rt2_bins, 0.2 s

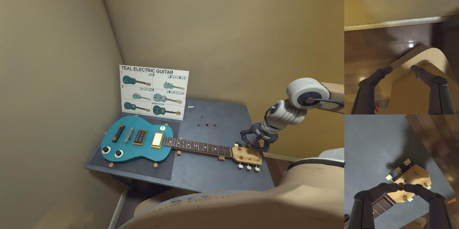R 202 -459 839, 1 0 -100, -95 -30 -1, 8, tips 0 -14 129, 0 11 130. L 50 330 431, 0 0 -100, 84 -54 0, 40, tips 0 28 146, 0 -28 147. Base. Head -20 49. Camera 93 -28 1347, 62 -23 -75, -34 -94 0

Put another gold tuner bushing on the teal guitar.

0 122 130 120 128 128 134 255 128 128 128 128 128 128 128 128 128 128 128 128 174 128 128 128 128 128 128 128 128 128 128 128
